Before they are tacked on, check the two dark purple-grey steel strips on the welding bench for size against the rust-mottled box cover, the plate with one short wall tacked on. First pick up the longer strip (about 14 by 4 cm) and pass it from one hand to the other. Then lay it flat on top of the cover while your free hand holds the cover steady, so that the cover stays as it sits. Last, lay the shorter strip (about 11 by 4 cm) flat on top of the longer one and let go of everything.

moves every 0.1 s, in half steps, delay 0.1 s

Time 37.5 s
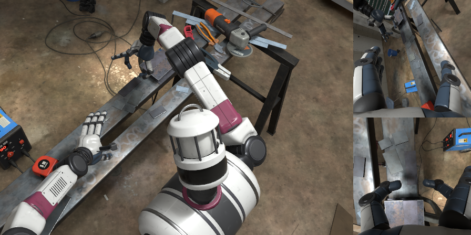C558 R484802490472590468422498562042t500469629i523603629m500529631r477602629e525717441 L464776402525558577526573437126t500576645i523426647m500426646r477426647e437701290

R493522493
R488546488e491518505
R486556486e488522504
R488552488500500498500e488522502
R493542491
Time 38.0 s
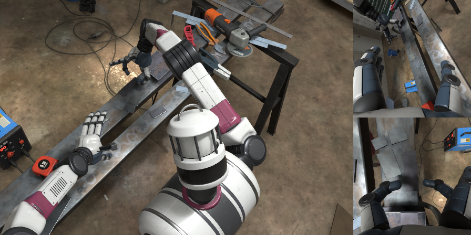C558 R481811488472591468421498562042t500469629i523603629m500529631r477602629e523720442 L464776402525558577526573437126t500576645i523426647m500426646r477426647e437700290

R497530496
R498520498
R500514500
R500510500
R500508500
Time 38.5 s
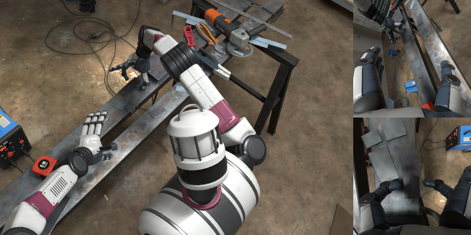C558 R481818487473591468421499562042t500469629i523603629m500529631r477602629e522724443 L464776402525558577526573437126t500576645i523426647m500426646r477426647e437700290

hold
hold
Rt500505500m500495499
hold
R500502500500498500500t500505500m500495499
Rm500495500
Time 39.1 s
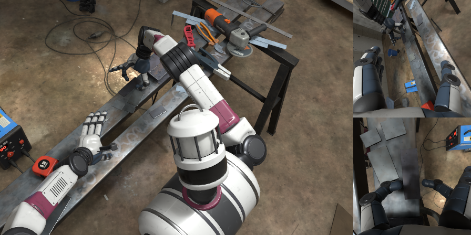C558 R481818487473591468421499562037t500472629i523603629m500526630r477602629e522724443 L464776402525558577526573437126t500576645i523426647m500426646r477426647e437701290

R500502500t500503500m500495500
Rt500497500m500495500
Rm500495500
R500502500t500499500m500498499
Rt500505499i500497502m500492496r500496503
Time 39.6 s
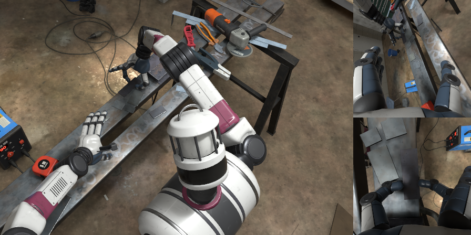C558 R481819487473591467421499561029t500473628i523603629m500520630r477602629e521725443 L464776402525558577526573437126t500576645i523426647m500426646r477426647e437701290

Rt500510497i500494505m500487493r500494505
Rt500511496i500494505m500484491r500494505
Rt500512496i500494505m500482491r500494505
Ri500494505r500494505
Ri500493505r500493505
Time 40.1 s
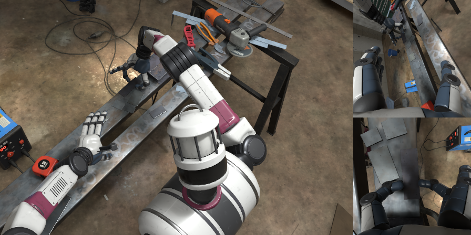C558 R481818487474591467421499561028t500474628i523596635m500520630r477595635e521725443 L464776402525558577526573437126t500576645i523426647m500426646r477426647e437701290

Ri500493505r500493504
Ri500493504r500494504
Ri500494504r500493504
Ri500495503r500493504
Ri500495503r500495503
